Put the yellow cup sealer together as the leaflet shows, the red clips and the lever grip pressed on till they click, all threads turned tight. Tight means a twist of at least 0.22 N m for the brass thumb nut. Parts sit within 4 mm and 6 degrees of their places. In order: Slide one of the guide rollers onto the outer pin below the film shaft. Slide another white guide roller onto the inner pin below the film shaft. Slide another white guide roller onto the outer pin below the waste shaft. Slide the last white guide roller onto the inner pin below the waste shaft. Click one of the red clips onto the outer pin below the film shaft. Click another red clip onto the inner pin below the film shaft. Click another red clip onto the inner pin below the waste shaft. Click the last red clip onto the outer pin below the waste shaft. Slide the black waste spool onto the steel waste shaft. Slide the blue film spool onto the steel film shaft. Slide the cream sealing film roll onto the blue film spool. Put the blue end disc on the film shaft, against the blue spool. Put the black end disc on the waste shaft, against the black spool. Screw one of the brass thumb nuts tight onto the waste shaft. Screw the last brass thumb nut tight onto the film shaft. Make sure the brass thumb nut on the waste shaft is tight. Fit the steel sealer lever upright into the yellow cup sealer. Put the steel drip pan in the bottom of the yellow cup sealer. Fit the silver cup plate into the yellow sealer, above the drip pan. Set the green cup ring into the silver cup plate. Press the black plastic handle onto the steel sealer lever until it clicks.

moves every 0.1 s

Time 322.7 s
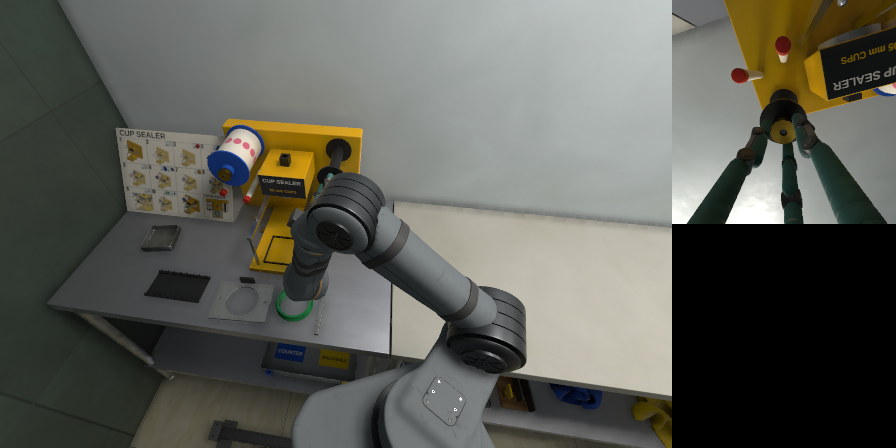C547 R499633402514501599410541513036e507577321 E485547

R500501500503500522500
R500502500503501522500
R499502500503501522500
R499501500503500522500
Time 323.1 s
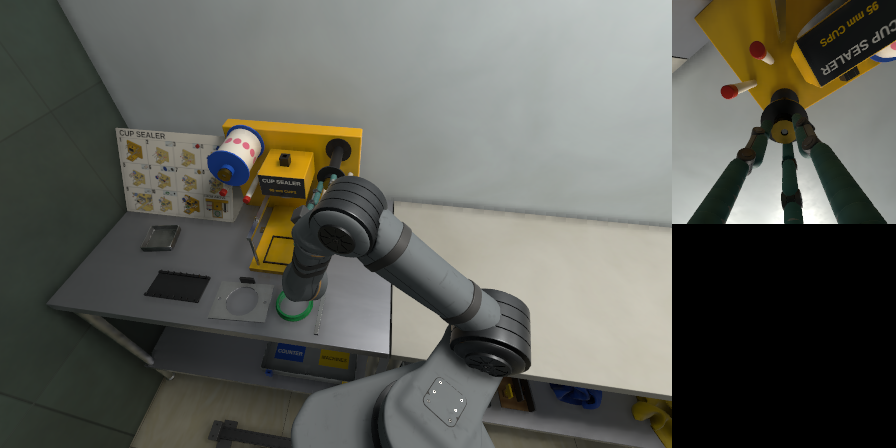C547 R499633402516500599402512515036e508578320 E485547

R499501500503499523500
R499500500503499524500
R499500500502500514500
R500500500501500505500
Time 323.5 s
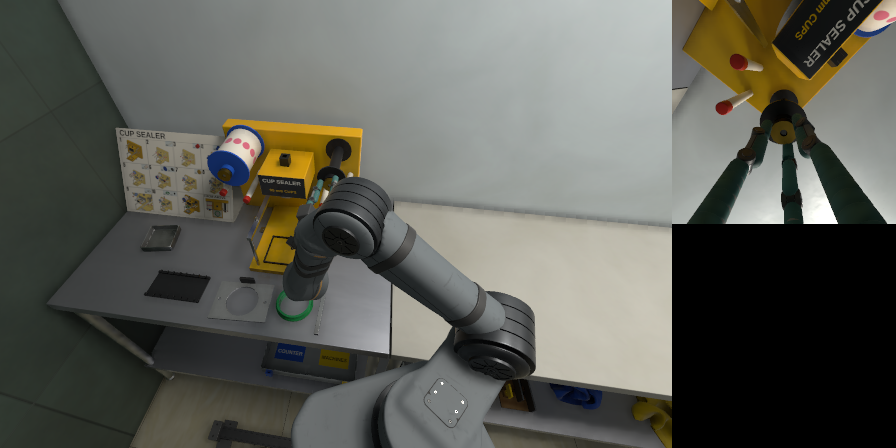C547 R499633402515501599402488515035e510578320 E485547

hold
hold
R500501500500500502513
hold
hold
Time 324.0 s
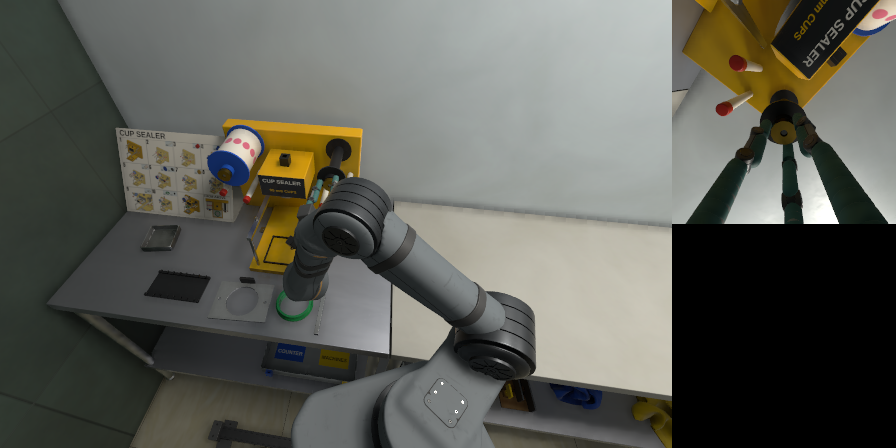C547 R499633402514501599402486514041e510578320 E485547

hold
hold
hold
R499500492500501500481
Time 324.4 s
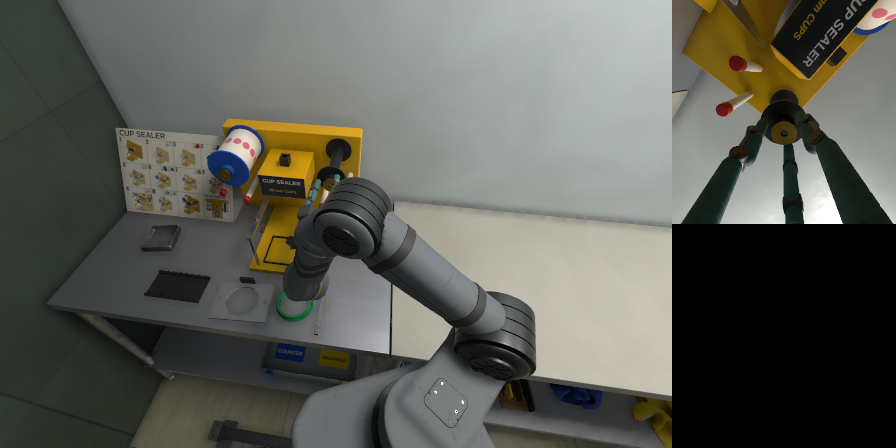C547 R499633401515501599402486515048e510578320 E485547

R497500478498501501500
R496501471495503504500
R498504476490506507500
R498507483487507509500
